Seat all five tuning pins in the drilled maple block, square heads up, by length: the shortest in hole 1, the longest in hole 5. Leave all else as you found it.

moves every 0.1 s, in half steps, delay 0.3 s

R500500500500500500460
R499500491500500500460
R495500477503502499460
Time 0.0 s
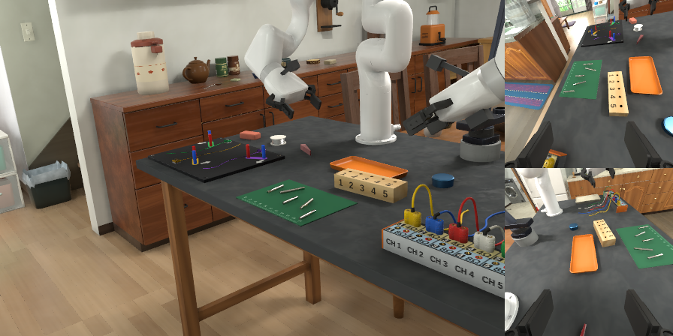C518 R531577614548551429414510450089e579472653 L576566501432557545566522572089e693473515

R491500451507504498500
R486500423513506498460
R484500404517510499460
R481500392522514499463
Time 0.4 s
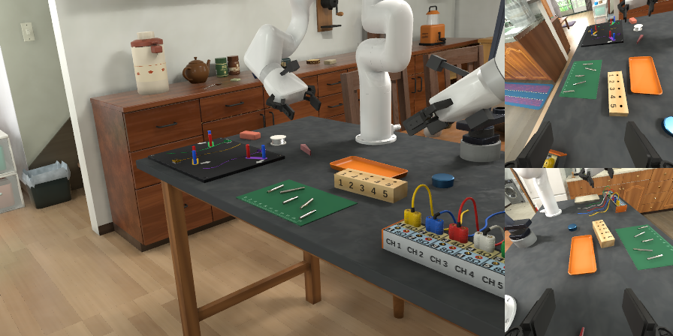C518 R530577611548552429414511450081e579472653 L576566501432557545566522572089e693473515

R479502392525518500500
R480504390529520501500
R481504399530526504500
R484506408528528505500
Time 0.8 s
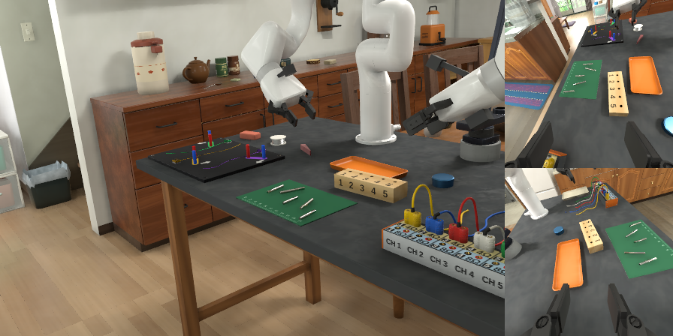C518 R527577592544560433411518458046e580472651 L576566501432557545566522572089e693473515

R485506419525530508500
R486508423524530510500
R487510432521532511500
R487510437519534513500
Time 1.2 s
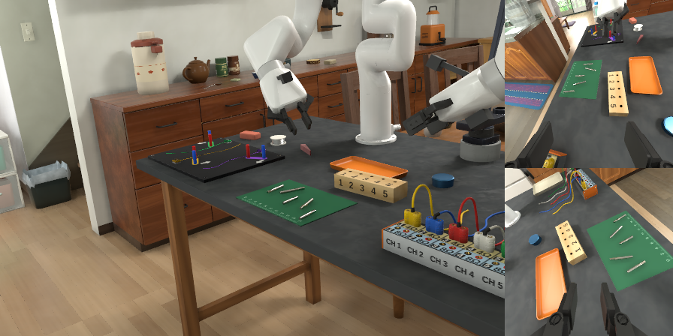C518 R523578573533573440405524478032e581471648 L576566501432557545566522572089e693473515

R489512444516536514500
R491512446514536515500
R491514451509536516500
R490514454507536517500
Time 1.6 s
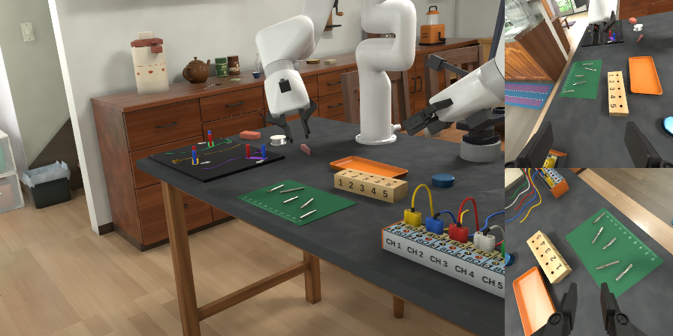C518 R520580560515583446402519502032e581472644 L576566501432557545566522572089e693473515

R491516457505536516500
R492518460501538517500
R492518461497538516500
R493522464497538516500
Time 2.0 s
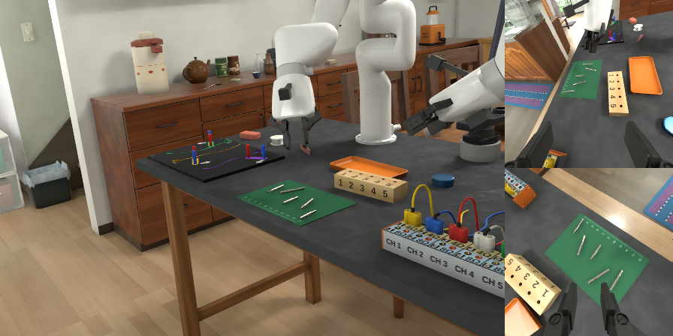C518 R518583550494587451404509527032e580472639 L576566501432557545566522572089e693473515

R493526464493538515500
R495530465490536516500
R494536468489536513500
R495542471489534513500
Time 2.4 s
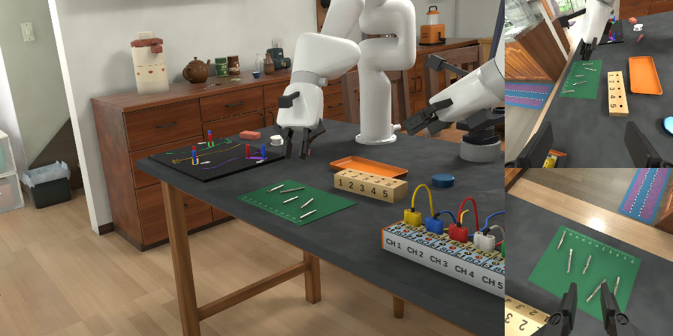C518 R517587542474585454414500550032e578474631 L576566501432558545566522572089e693473515

R494550479488530511500
R497554484489526509500
R494544492491520508500
R502534494494510504500
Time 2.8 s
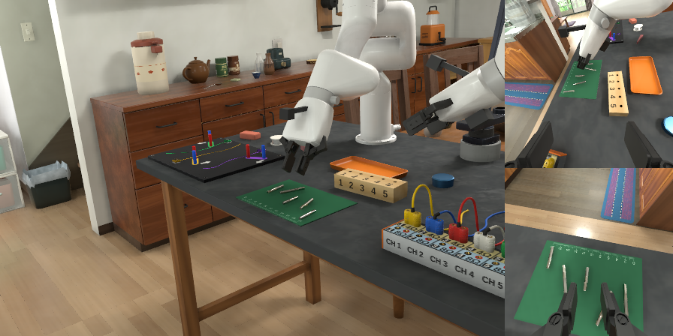C518 R516594536456579457428498569032e576480617 L576566501432558545566522572089e693473515

R499520497495506503500
R499510502497502501500
hold
hold
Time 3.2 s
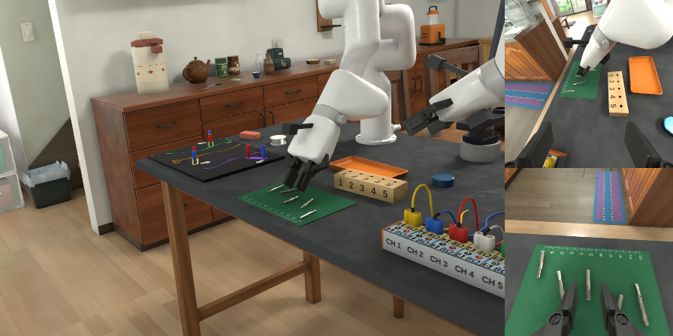C518 R515602534449575458436500577032e571488606 L576566501432557545566522572089e693473515

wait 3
R500502500500500500488
R500506500
R500510500502498501500
R499512497
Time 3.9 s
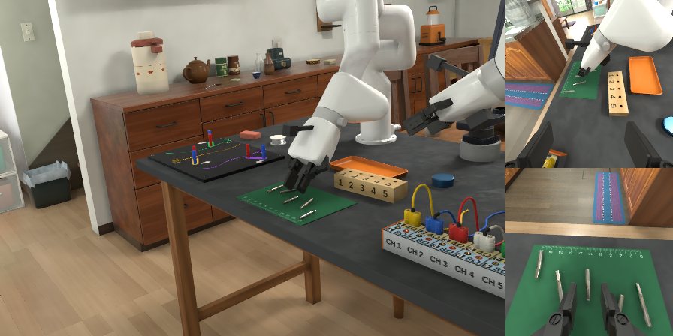C518 R516603535448574457437500577032e570489605 L576566501432557545566522572089e693473515

R499512497500498500500
R500514500
R500512500500498500500
R500510500
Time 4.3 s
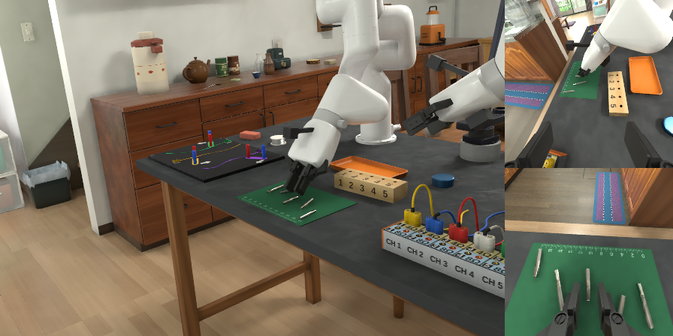C518 R515604534448574457436499577020e569490604 L576566501432557545566522572089e693473515

R500508500
R500500500
hold
hold
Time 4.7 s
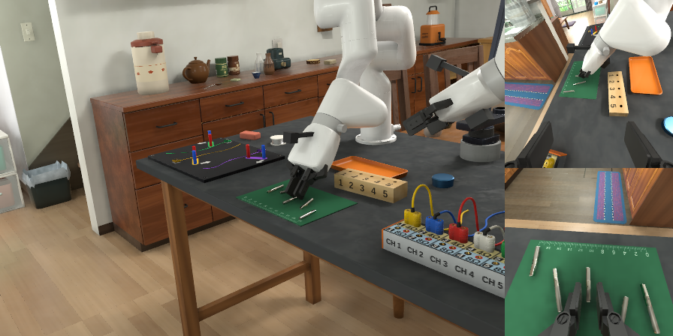C518 R515606534449574457435500576020e568491603 L576566501432557545566522572089e693473515

hold
hold
hold
R500500500500500500480
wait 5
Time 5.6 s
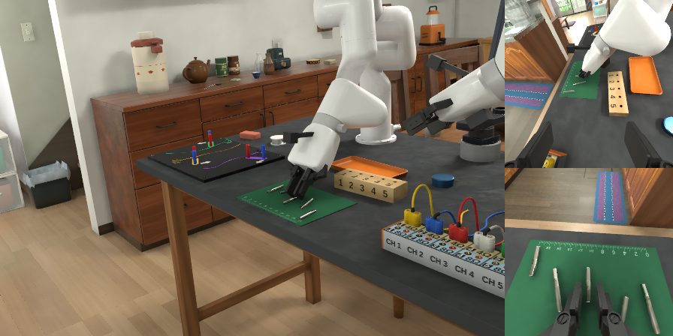C518 R515606534449574457435500576019e568491603 L576566501432557545566522572089e693473515

hold
hold
hold
hold
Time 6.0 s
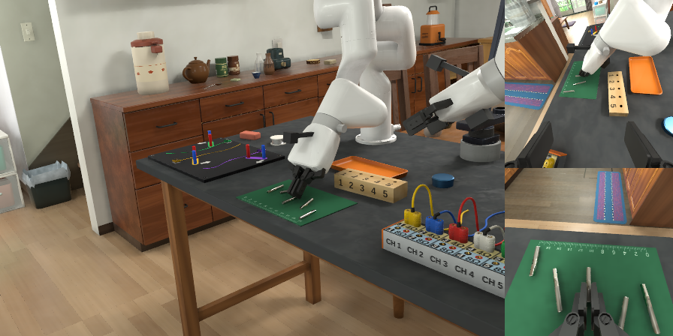C518 R515606534449574457435500576005e568491603 L576566501432557545566522572089e693473515

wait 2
R500486500499500496500
R502472501501498490500
R503452503504496480500
R509448510508496471500
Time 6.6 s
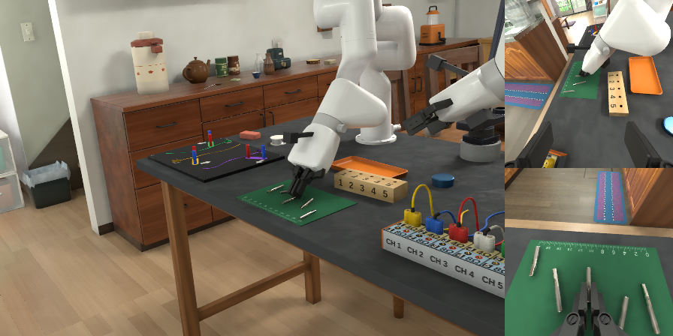C518 R515606534449574457435500576004e568491603 L576566501432557545566522572089e693473515

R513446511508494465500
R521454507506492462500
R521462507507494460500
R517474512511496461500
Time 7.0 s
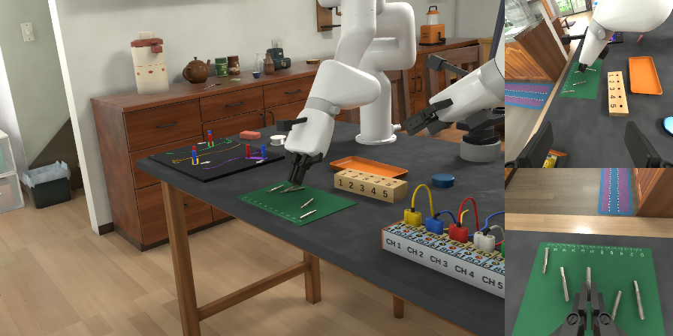C518 R516598535461582458434507575004e573484612 L576566501432557545566522572089e693473515

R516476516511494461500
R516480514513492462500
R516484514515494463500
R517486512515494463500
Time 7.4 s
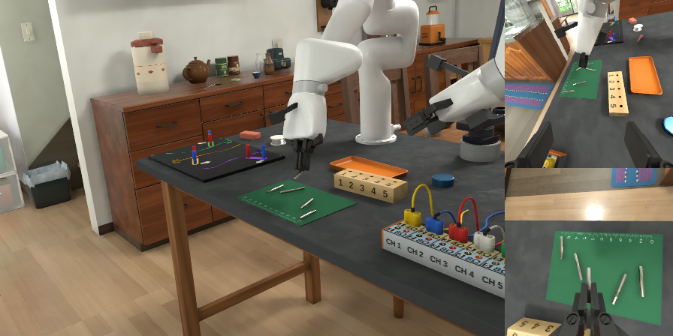C518 R521591537486591461435521573005e583478620 L576566501432557545566522572089e693473515

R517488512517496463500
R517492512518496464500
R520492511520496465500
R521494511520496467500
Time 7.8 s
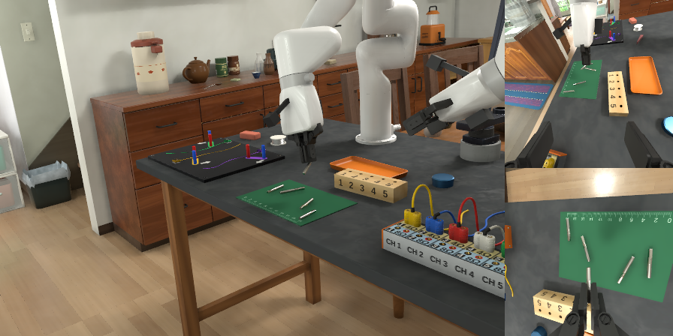C518 R525587539511594469438531572005e581477623 L576566501432557545566522572089e693473515

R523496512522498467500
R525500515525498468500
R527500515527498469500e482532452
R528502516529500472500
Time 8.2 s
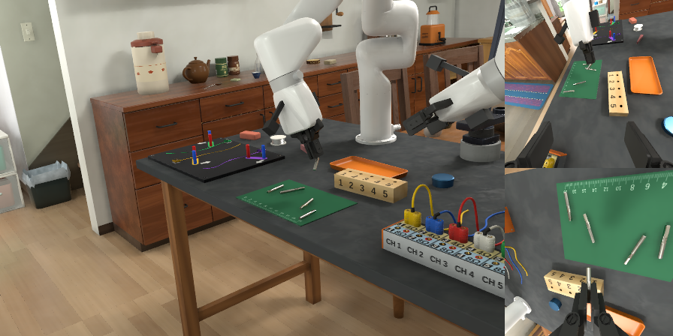C518 R529585541534592481444535575005e578479618 L576566501432558545566522572089e693473515

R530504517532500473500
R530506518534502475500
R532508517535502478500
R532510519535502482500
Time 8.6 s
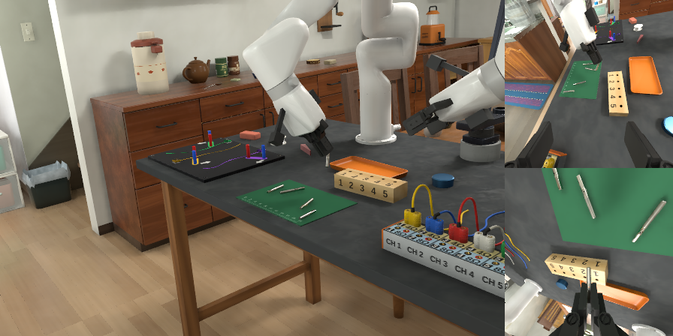C518 R535585544551586498451532581005e575484610 L576566501432558545566522572089e693473515

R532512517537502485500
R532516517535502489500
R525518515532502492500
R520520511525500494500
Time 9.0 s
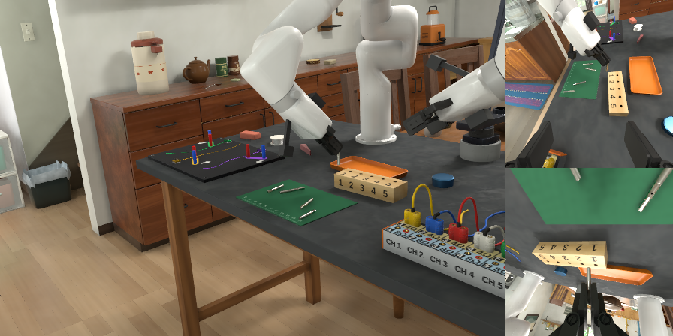C518 R542586547563576516455519587005e572490603 L576566501432558545566522572089e693473515

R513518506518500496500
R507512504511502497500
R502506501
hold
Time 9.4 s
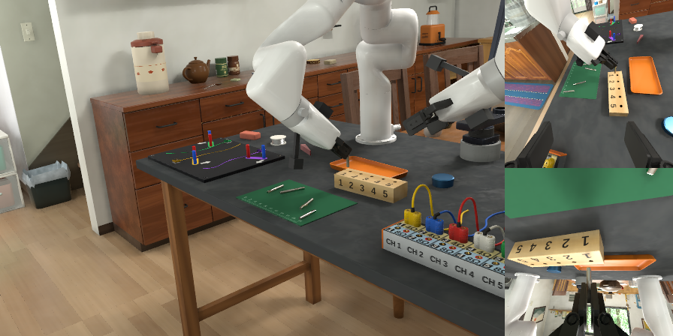C518 R547590550567568530457503590005e570497597 L576566501432558545566522572089e693473515

hold
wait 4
R500498500504498495500
R499498502508498488500
R499504502509498486500
